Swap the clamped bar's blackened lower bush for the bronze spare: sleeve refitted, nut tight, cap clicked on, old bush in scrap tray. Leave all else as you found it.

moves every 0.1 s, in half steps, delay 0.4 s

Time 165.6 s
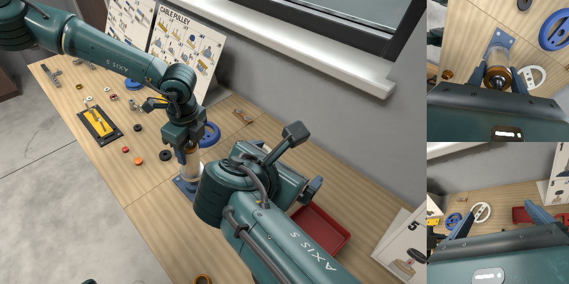C548 R536592317556558560573500432110e537537221 L485622350500600500554500584049e416538355

R490506502 L499466498
R478510504500502500478 L502448499
R458524513 L500426500
R437536521500504500476 L501414502
R419546528 L503410501
R409550532500504500487 L502414499
R405552531500504500500 L500412500
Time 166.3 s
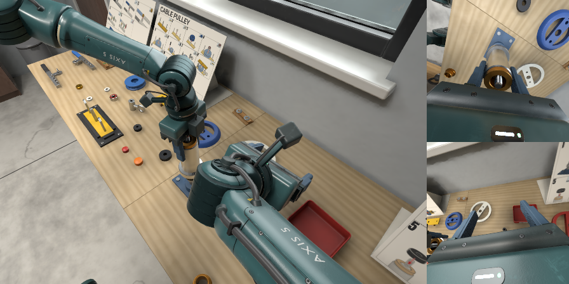C548 R534594318556558559573500431093e537538223 L485618349500600500554501584049e416535356

R405550531500504500496 L501412502
R405548531500504500500e453542605 L500414500
R403548532501504502500 L500418500
R403548532498504501500 L492432507
R405548531498504501500 L482454520
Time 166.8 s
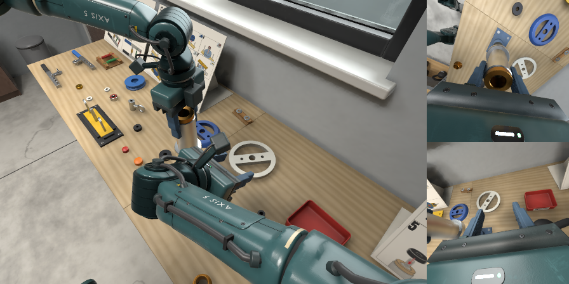C548 R514605325558557558570500429062e534546247 L485598350500600500554501584049e413524356

R409542530 L464474538
R414540528500502500500 L449486557
R433530522500502500500 L440492567
R454522514501502502500 L439494568
R475512508 L440492567
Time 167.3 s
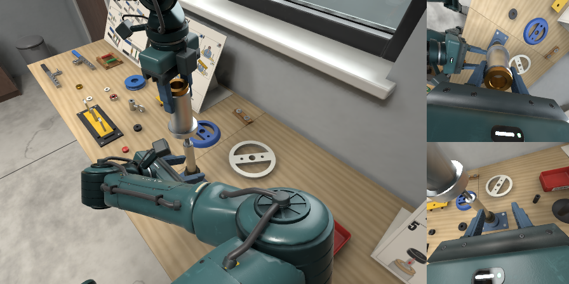C548 R486619334560558555568499426058e518559271 L482580352500600500554500584049e409517355

R486506503 L443492563
R492502501500500500500 L455492548
L470492532
L486490514
L495490504
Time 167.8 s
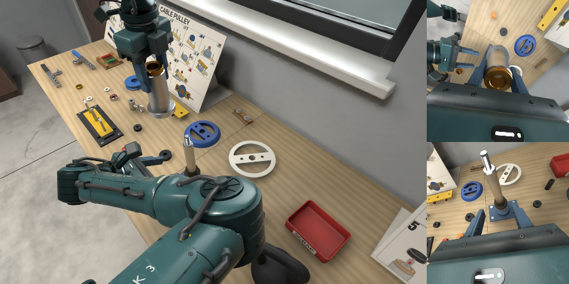C548 R474625339561558554566500425058e505568281 L469580368500600500554500584049e394517362

hold
hold
hold
hold
hold
hold
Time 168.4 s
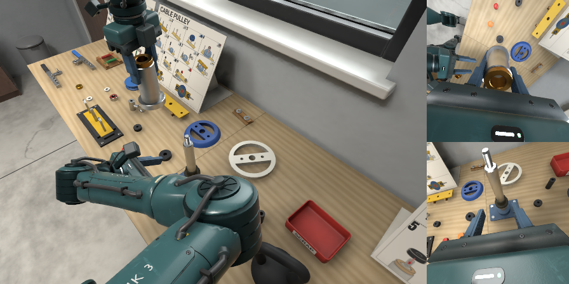C548 R473625339561558554566500425058e504568282 L461580376500600500554500584049e388517365

L499490498
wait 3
R508506503
R516516509
R527528515 L499492498
R533534519
R533532519
R529528519
R524522518
R522520517
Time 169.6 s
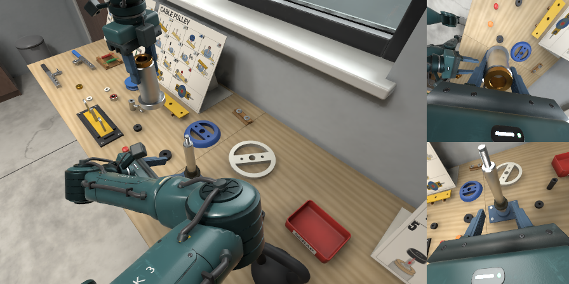C548 R476629341561558554566500425058e505569281 L461580376500600500554500584049e388517365

R521520515
R521520515
R519516514
R513512512
R507506508
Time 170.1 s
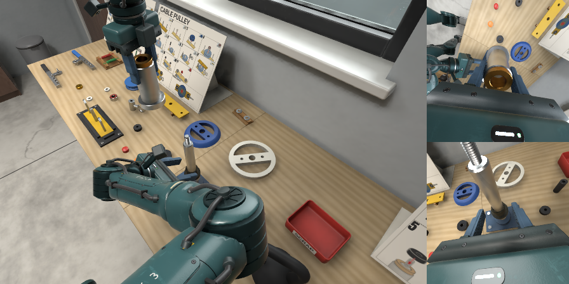C548 R483636346561558554566500425058e506571279 L461580376500600500554500584049e388517365

hold
hold
R499498498500500500466
hold
hold
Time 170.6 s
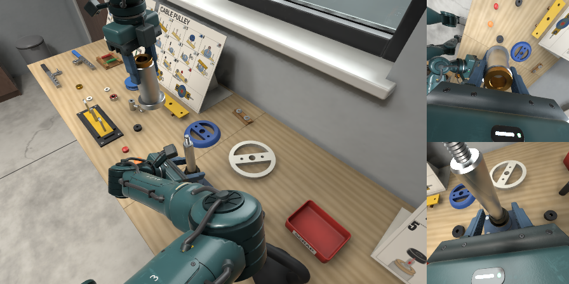C548 R488640350561558554566500425058e506572279 L461580376500600500554500584049e388517365

hold
hold
hold
hold
hold
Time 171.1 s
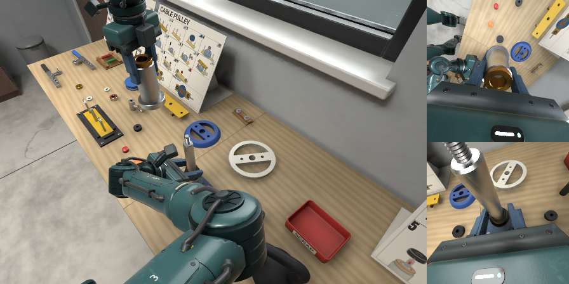C548 R488640350561558554566500425038e506572279 L461580376500600500554500584049e388517365

R501490497
R501478497
R501462497
R499450498
R499432498e517458504
R500418500
R500412500
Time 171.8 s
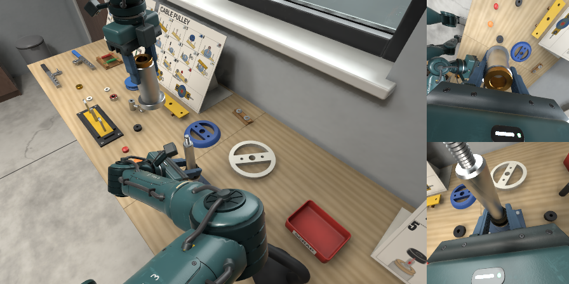C548 R487639350561558554567500425033e506571279 L461580376500600500554500584049e388517365

R499410498
R499410498
R499412498
R499418498
R503426497
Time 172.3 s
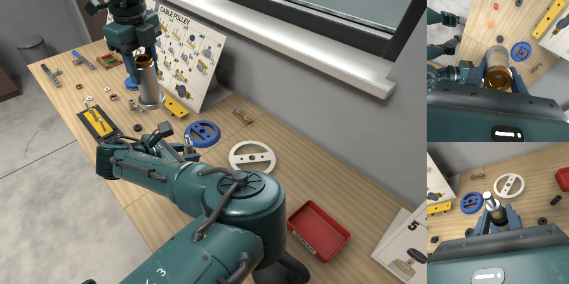C548 R488621350561558554566500425033e511561279 L461580376500600500554500584049e388517365

R522452491500498500500
R545478482499498503500
R572496471496500506500
R592502461494502507500e558480425
R603506457492500507500
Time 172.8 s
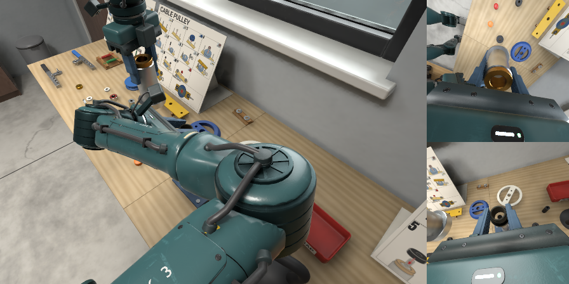C548 R488600350561558553566500425033e514550278 L461580376500600500554500584049e388517365

R605510456493500509500
R605520456493500509500
R601528457492500507500
R600538458492500507500
R596546460493500509500
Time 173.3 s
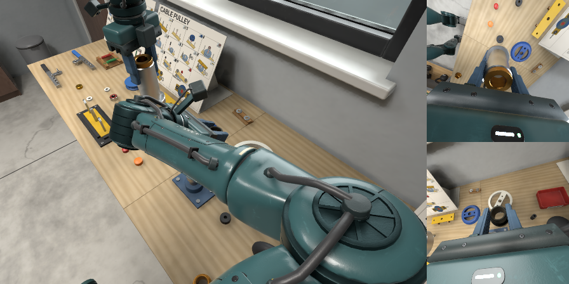C548 R507598343558564551566500425033e527546263 L461580376500600500554500584049e388518365

R594554460493500509500
R590560462492500507500
R587566463492500507500e505510464
R583570465493500509500
R581572466495500509500
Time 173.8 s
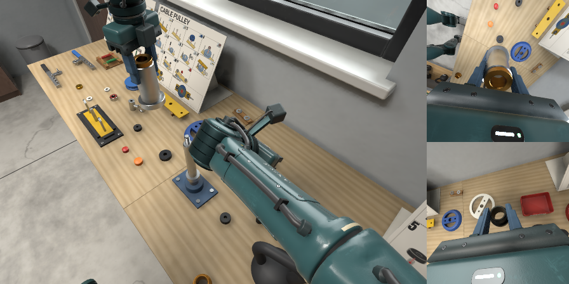C548 R531606333553571546566500425033e535547241 L461580376500600500554500584049e388518365

R578574464492500507500
R575570468492500507500
R568564471494500507500
R551548477496500506500
R535532484
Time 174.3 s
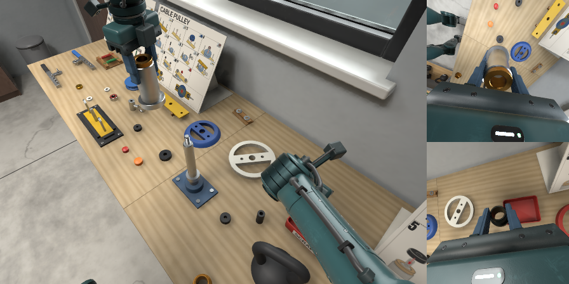C548 R556625323546579541566500425033e537551232 L461580376500600500554500584049e388517365

R520516490
R510508494500502500500
R503502497
R499500498498500501500
hold
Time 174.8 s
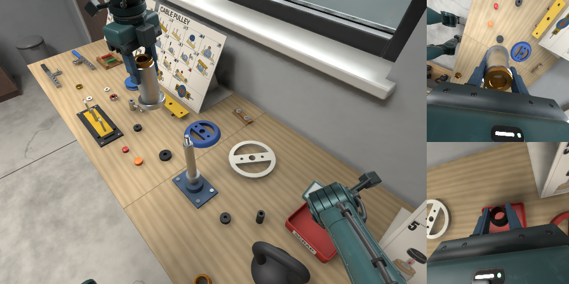C548 R572640316541584536567500425033e536556233 L461580376500600500554500584049e388517365

hold
hold
hold
hold
R497496499
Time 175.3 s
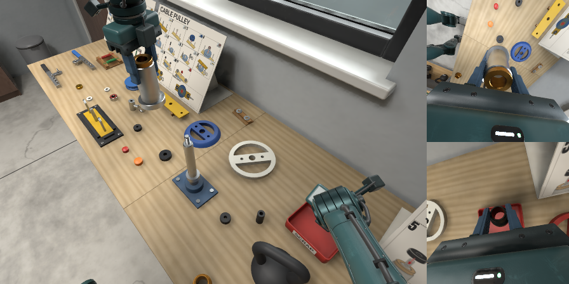C548 R574642316540584535566500425033e536557233 L461580376500600500554500584049e388517365

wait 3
R494510496
R486524493
R482542492
R484548493
R490546496
R496534495
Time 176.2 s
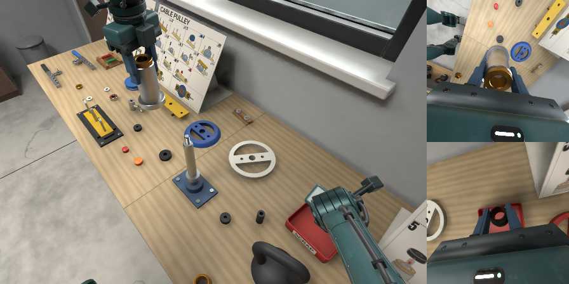C548 R573643315541584535566500425033e536557233 L461580376500600500554500584049e388517365

R497524499
R499518498
hold
hold
R499498498
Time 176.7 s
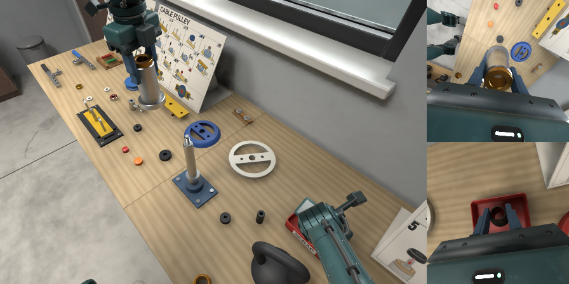C548 R570654314541584535566500425033e534563235 L461580376500600500554500584049e388517365

hold
R500500500500500500515
hold
hold
hold
R499496498
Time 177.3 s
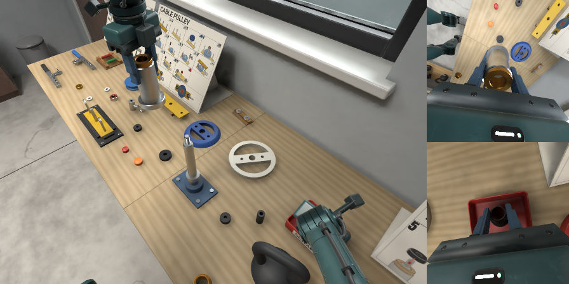C548 R570656314541584535566500425033e533564236 L461580376500600500554500584049e388517365

R499486498
R499474498
R497458497
R493444494502498499500e512464476
R480438488504494499500
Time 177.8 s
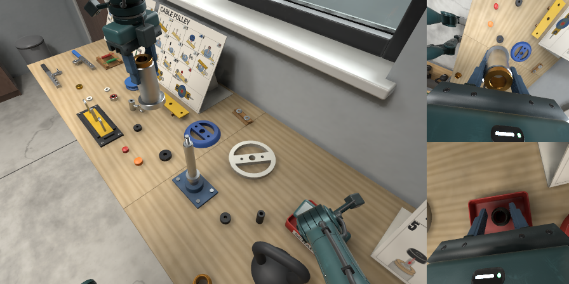C548 R570656314541584535566500425048e533564236 L461580376500600500554500584049e388517365

R466440479503492497503
R446442468504488494500
R430444459508482493503
R419446455510480492500
R417448453510480492500
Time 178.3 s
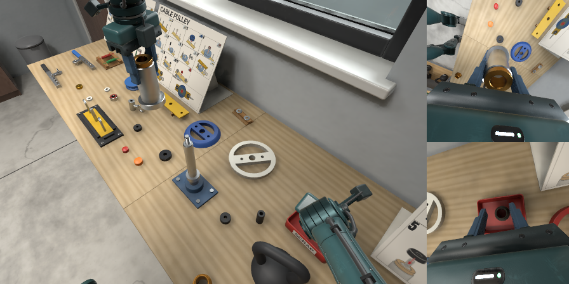C548 R567643312540583538568500427048e536557230 L461580376500600500554500584049e388517365

R414454452510480492500
R411466449510478492503
R408482446510478492500
R408496446510478494500
R406510449510478494500
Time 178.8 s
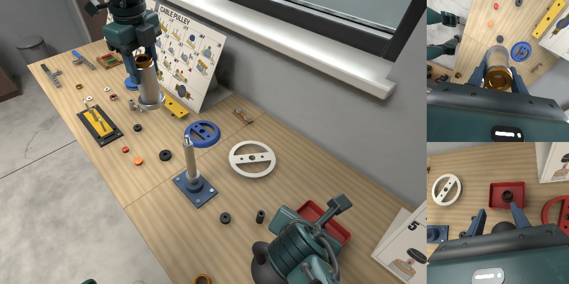C548 R548629302539578550579500438054e536552210 L461580376500600500554500584049e388517365

R408522448511478496500
R411534449511478496500
R414542450511478496500
R414550452511480496500e493524499
R419552455511480496500e497528508
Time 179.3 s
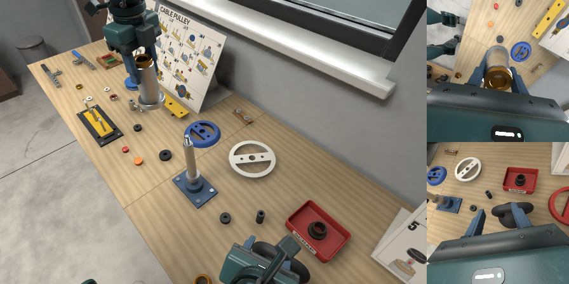C548 R524627289532570564589500455057e531552193 L461580376500600500554500584049e388517365

R426550461511482496500
R437546465509484496500
R451532474508488499500
R467522483504492499500
R481512490502496499500
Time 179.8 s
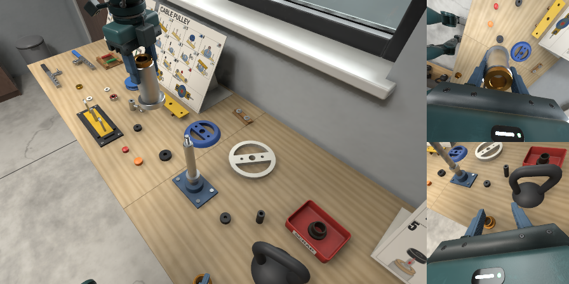C548 R502638276522562576596500472057e528557189 L461580376500600500554500584049e388517365

R489506494502496499500
hold
hold
hold
hold
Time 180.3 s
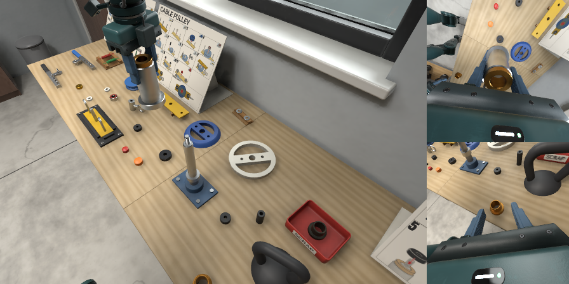C548 R493645271516558580598500480057e528564191 L461580376500600500554500584049e388517365

hold
R498510505
R496522512
R496530521
R496534527
R497532529
R500526528
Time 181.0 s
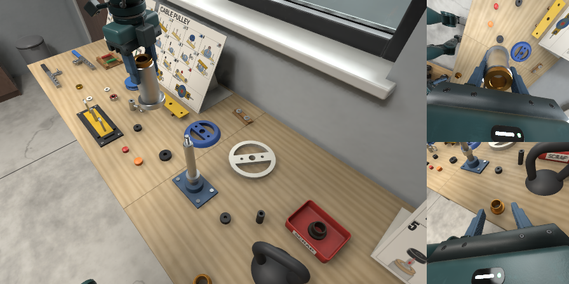C548 R492646272516557580598500481057e528564191 L461580376500600500554500584049e388517365

R505520528
R507518527
R505518524
R504514520
R501508513
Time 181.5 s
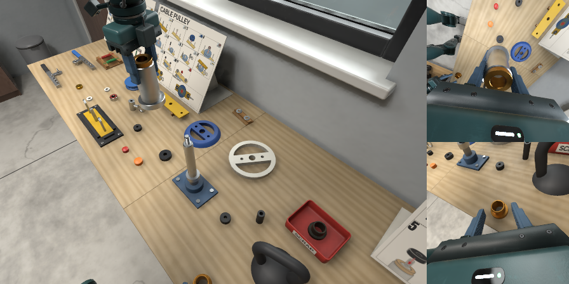C548 R492654279516557580598500481057e528572200 L461580376500600500554500584049e388517365

R501502504500502500500
hold
R499498498500500500467
hold
hold
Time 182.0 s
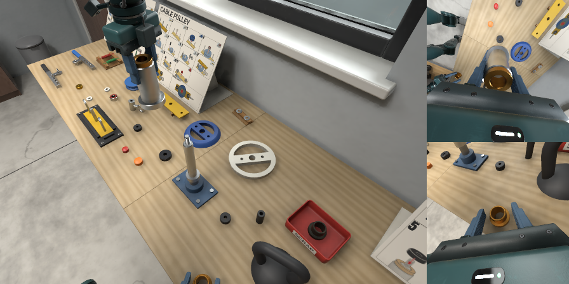C548 R493658284516557580598500481057e528576205 L461580376500600500554500584049e388517365

hold
hold
hold
hold
hold
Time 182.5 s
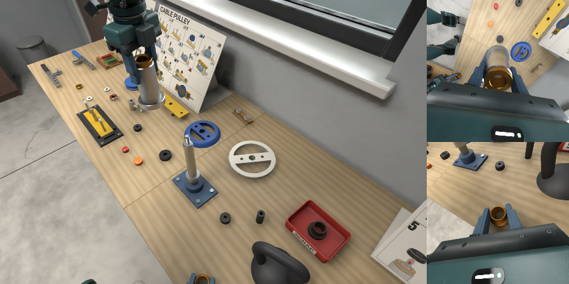C548 R493658284516557580598500480034e528576205 L461580376500600500554500584049e388517365

R499488498
R499474498
R499458503e509476494
R497448510500502500500
R497442520500506500500
R497436536503512501500
R496428555503516501500
R495424569502520499500
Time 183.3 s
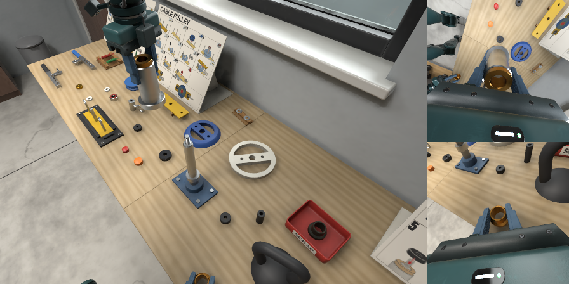C548 R493653284516558580598500480033e529573203 L461580376500600500554500584049e388517365

R493422574500522500500
R491422575500522500500
R492420572500522500500e502506598
R492420572500522500500
R493422574503524501500
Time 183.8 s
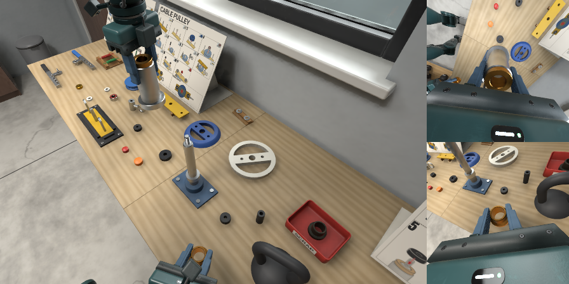C548 R492636295525557578595500469033e531572210 L461580376500600500554500584049e388517365

R494424576503524501500
R494424576500522500500
R492426578500522500500
R491432581500524500500
R490438584502524499500
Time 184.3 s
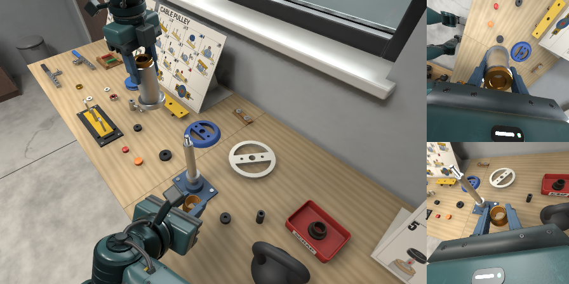C548 R491616315541558571587500450033e530574235 L461580376500600500554500584049e388517365

R492454583502520499500
R492474576500518500500
R495494558501514502500
R496508538503508501500
R498514518
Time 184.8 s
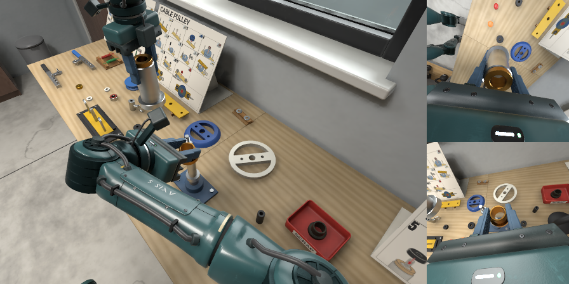C548 R489599336555558560574500433033e521571262 L461580376500600500554500584049e388517365

R500512504
R499506498
hold
hold
hold
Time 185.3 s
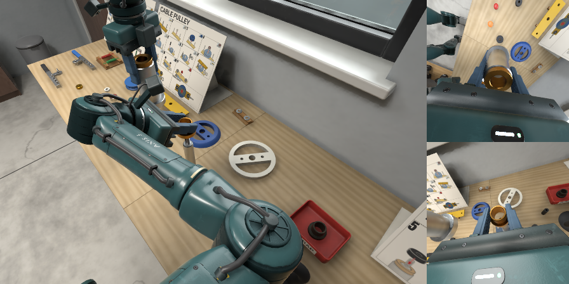C548 R487597350561558554566500425033e513570273 L461580376500600500554500584049e388517365

R499506498
R499516498
R499528498
R499532498
R499530498
R499526498
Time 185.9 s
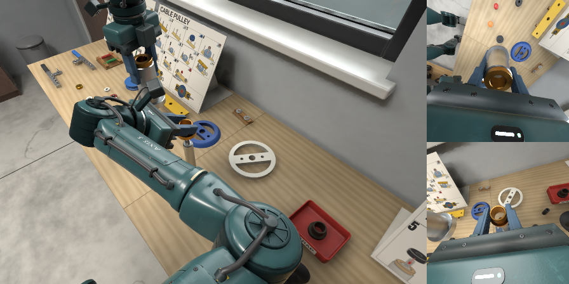C548 R487598350561558555567500426033e512571273 L461580376500600500554500584049e388517365

R499520498
R499516498
hold
hold
R502498499499502498500
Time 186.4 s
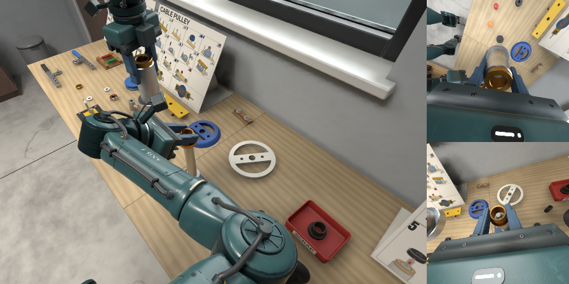C548 R487606350561558555567500426033e512574272 L461580376500600500554500584049e388517365

hold
R499498498
R499500498500500500500
R499512498
R501528497
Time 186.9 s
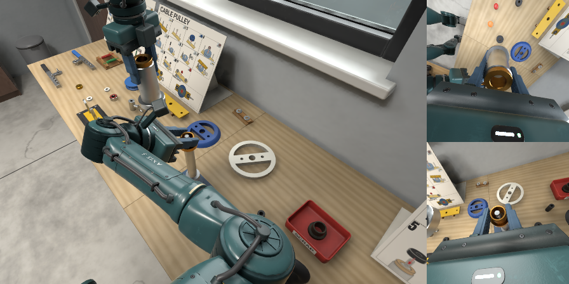C548 R487609350561557555567500426033e511575272 L461580376500600500554500584049e388517365

R501552497
R502570499
R502580499
R504580499
R504574499
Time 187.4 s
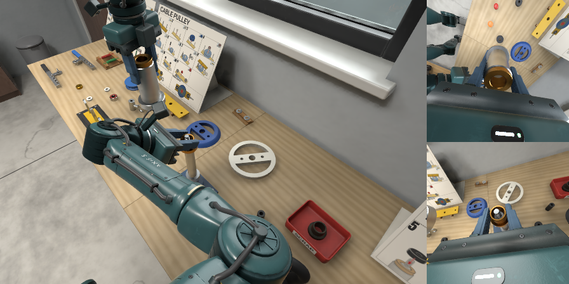C548 R487612350561558554566500425033e511576271 L461580376500600500554500584049e388517365

R504566499
R503550497
R503532497
R504522499
R504518499
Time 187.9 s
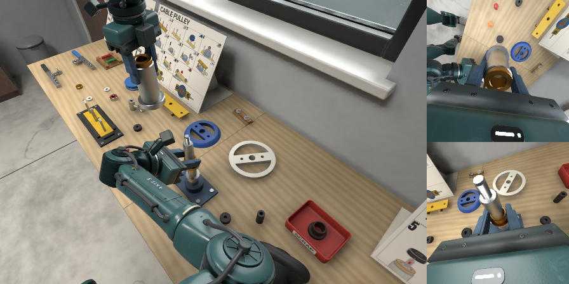C548 R487631350561557555567500426033e507584269 L461580376500600500554500584049e388517365

R504512499
hold
hold
R499498498500500500500
hold
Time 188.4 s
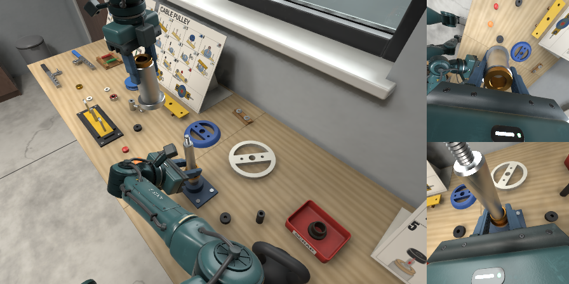C548 R487640350561558555567500426033e504588268 L461580376500600500554500584049e388517365

hold
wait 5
R499498498500500500525
hold
hold
hold
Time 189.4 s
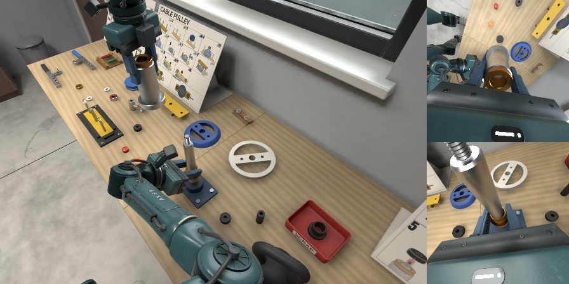C548 R487640350561557555567500426033e504588268 L461580376500600500554500584049e388517365

hold
hold
R497498497
R493494492
R484484483
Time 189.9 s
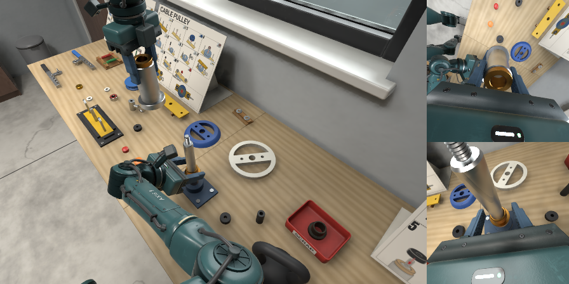C548 R487640350561557555567500426058e504588268 L461580376500600500554500584049e388517365

R473470470
R469458461
R481446454
R503438447 L502490495
R528430441500498500500 L510490487
R549424440 L522490474
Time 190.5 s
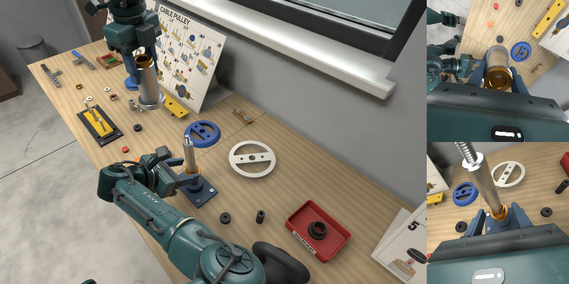C548 R483636346561558555567500426058e505588268 L461580376500600500554500584049e388517365

R557420438501498497500 L538492455
R560422440501496497500 L551492439
R563424443 L560492429
R571426446500498500500 L561490426
R578432452500496500500 L559492427
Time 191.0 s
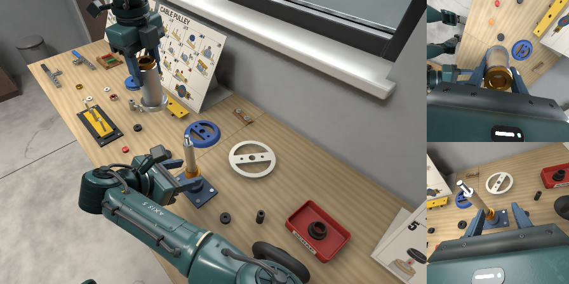C548 R488619331560558556568500427058e516583260 L464580372500600500554500584049e390517364

R588438461 L554494435
R597448472501496497500 L541508451
R601460483 L525524471
R600474497500496500500 L509546490
R590484505 L499562498
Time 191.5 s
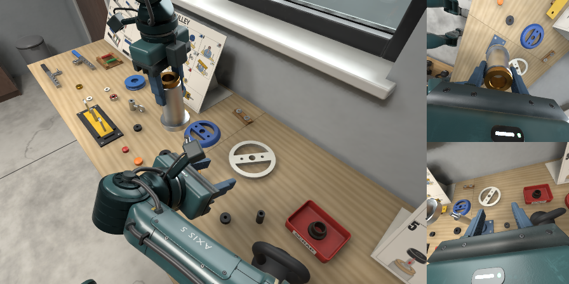C548 R506600318558558558571500429058e531569240 L480580355500600500554500584049e404517358

R565490506 L497568499
R538496504 L499568498
R518498502 L499566498
L497564499
L497554499
